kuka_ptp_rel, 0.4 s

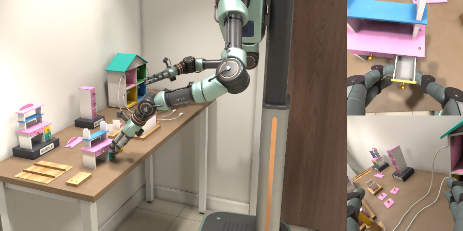R joints -10 15 97 86 -41 29, 528 -169 177, 73 64 -26, 57 -77 -28, 126, tips 0 -75 146, 12 74 147, -12 74 147. L joints -19 43 92 52 -37 74, 454 445 60, 58 -11 -81, -19 -98 0, 30, tips 0 22 145, 12 -23 147, -12 -27 146. Torso joints 849. Base. Camera -157 1837 682, 26 -91 -31, -96 -27 -1

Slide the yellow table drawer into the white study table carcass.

R: PTP_REL {A1 -0.14, A2 0.03, A3 0.17, A4 0.01, A5 0.05, A6 0.00}
L: PTP_REL {A1 1.82, A2 -0.98, A3 -1.00, A4 0.17, A5 -1.27, A6 -1.43}
L: GRIP(14.7)
